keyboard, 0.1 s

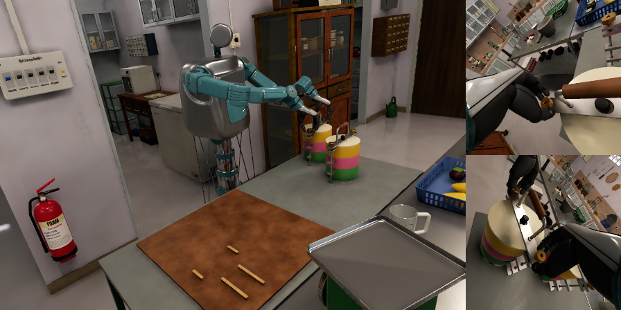R 331 515 1471, -1 100 -1, 100 1 2, 27, tips 15 26 124, 24 68 125, 6 67 125. L 449 513 1634, 0 100 -1, -100 0 -1, 27, tips 15 -26 124, 24 -68 125, 6 -68 125. Base. Camera 714, -4 38 92, 99 11 0

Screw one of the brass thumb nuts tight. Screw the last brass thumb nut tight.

R> q7 x1 L> q8 x1
